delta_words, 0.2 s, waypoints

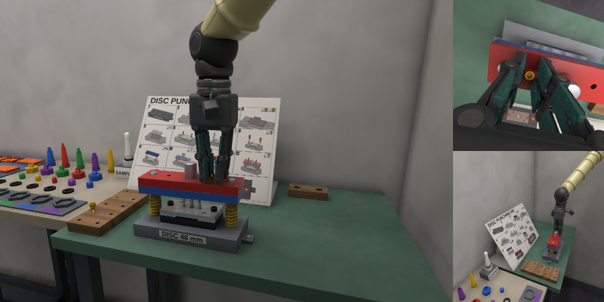R -24 171 525, -1 100 -1, -95 0 32, 19. Base. Camera 1114, 0 24 97, 100 0 0

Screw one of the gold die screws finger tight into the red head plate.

R up 1 near 1 ccw 18 close 19 B500500500
